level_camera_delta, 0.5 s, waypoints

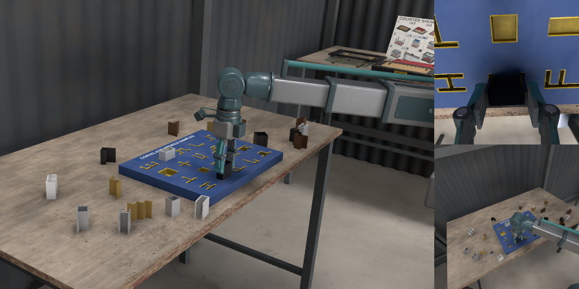R 56 552 1296, 0 100 0, 55 0 84, 43. Base. Camera 1465, 2 36 93, 100 -6 0

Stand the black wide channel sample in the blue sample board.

R500514500500500500491
